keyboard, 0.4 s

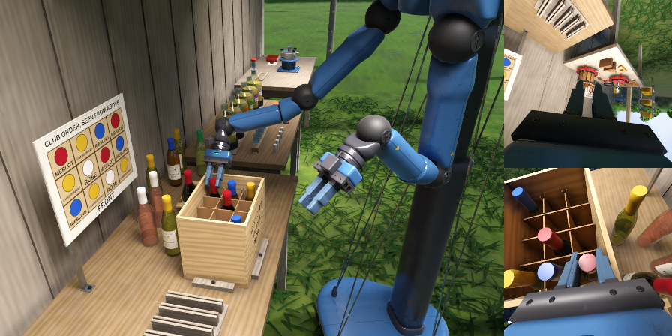R -152 682 1161, -19 71 -68, -97 0 26, 30. L 122 469 699, -68 62 -39, 51 0 -86, 20. Base. Camera 922, -1 47 88, 100 2 0

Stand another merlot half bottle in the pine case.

R> f3 z15
